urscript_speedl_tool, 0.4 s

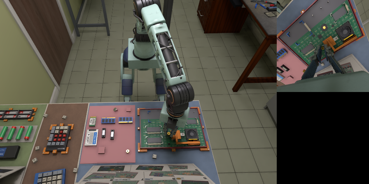R 123 743 337, 0 100 0, 94 0 -34, 13. Base. Camera 1648, -1 80 60, 100 2 0

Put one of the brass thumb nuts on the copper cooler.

speedl(in_tool([0.000, 0.001, 0.005, 0.00, 0.00, 0.00]), a=5)
rq_move(242)
set_base([0.000, 0.000, 0.000])
